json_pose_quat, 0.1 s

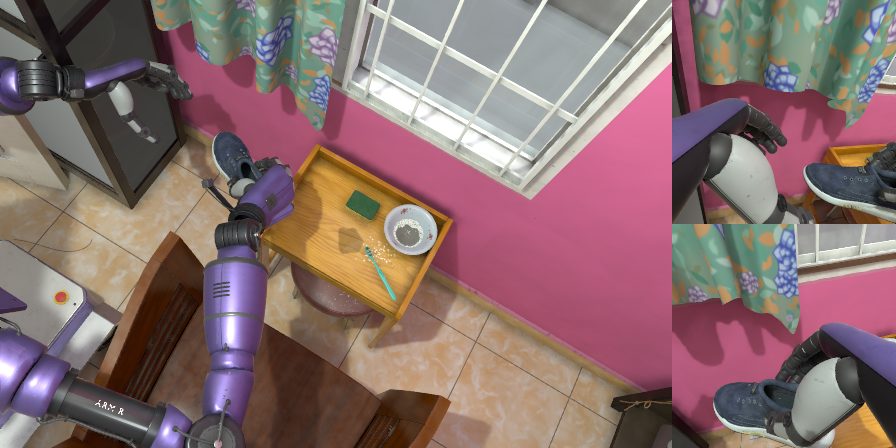R 793 -501 727, 29 59 -75, 89 -46 -1, 54, tips 27 43 217, 36 121 219, 6 125 219, -22 128 213, -48 121 191. L 804 -233 780, 7 -72 -69, -100 -6 -4, 129, tips 27 -4 217, 37 -159 219, 7 -159 219, -22 -161 213, -48 -163 189. Camera 180 -933 2303, 36 9 -93, 50 -86 11
{"right": {"position": [0.793, -0.501, 0.727], "rotation": [0.188, -0.801, -0.485, -0.297], "gripper": 0.054, "thumb": [0.027, 0.043, 0.217], "index": [0.036, 0.121, 0.219], "middle": [0.006, 0.125, 0.219], "ring": [-0.022, 0.128, 0.213], "little": [-0.048, 0.121, 0.191]}, "left": {"position": [0.804, -0.233, 0.780], "rotation": [0.253, 0.664, -0.638, 0.297], "gripper": 0.129, "thumb": [0.027, -0.004, 0.217], "index": [0.037, -0.159, 0.219], "middle": [0.007, -0.159, 0.219], "ring": [-0.022, -0.161, 0.213], "little": [-0.048, -0.163, 0.189]}}

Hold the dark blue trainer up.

{"right": {"position": [0.791, -0.501, 0.729], "rotation": [0.189, -0.797, -0.489, -0.300], "gripper": 0.040, "thumb": [0.027, 0.068, 0.211], "index": [0.036, 0.107, 0.216], "middle": [0.007, 0.115, 0.217], "ring": [-0.022, 0.126, 0.212]}, "left": {"position": [0.800, -0.236, 0.780], "rotation": [0.257, 0.661, -0.640, 0.295], "gripper": 0.130, "thumb": [0.027, -0.003, 0.217], "index": [0.037, -0.160, 0.219], "middle": [0.007, -0.160, 0.219]}}
